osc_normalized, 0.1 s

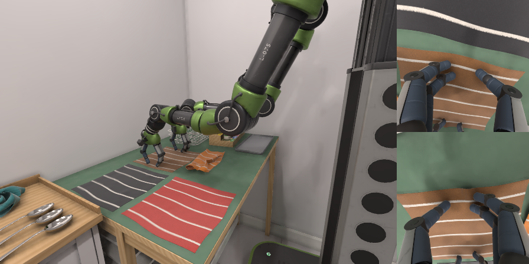R 626 -87 797, -1 0 -100, -99 11 1, 39, tips 0 -32 145, 12 28 147, -12 20 146. L 646 110 797, -1 0 -100, 100 2 -1, 41, tips 0 32 145, 12 -30 146, -12 -20 147. Base. Camera 98 707 1127, 45 -86 -25, -89 -45 -4

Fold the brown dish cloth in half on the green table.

[0.000, 0.000, 0.000, 0.000, 0.000, 0.000, 0.44, 0.000, 0.000, 0.000, 0.000, 0.020, 0.002, 0.000, -0.007, 0.000, 0.000, 0.000, 0.000, 0.000, 0.000, 0.000, 0.38, 0.000, 0.000, 0.000, 0.000, 0.000, 0.000, 0.000, 0.000, 0.000, 0.000, 0.000, 0.000]
